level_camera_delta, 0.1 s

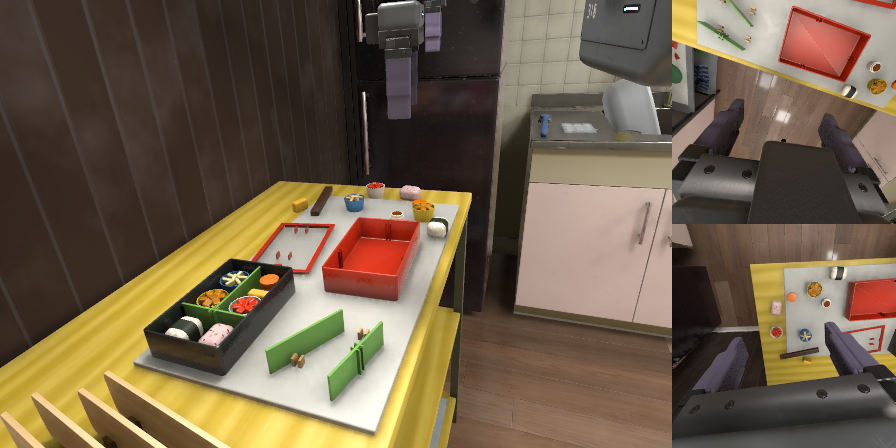R 211 46 1010, 0 100 0, -25 0 -97, 94. L 86 99 607, 0 100 0, 25 0 97, 94. Base. Camera 1279, -3 41 91, 100 8 0

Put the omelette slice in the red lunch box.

R500500499500500500500 L500500499500500500500 B517479509
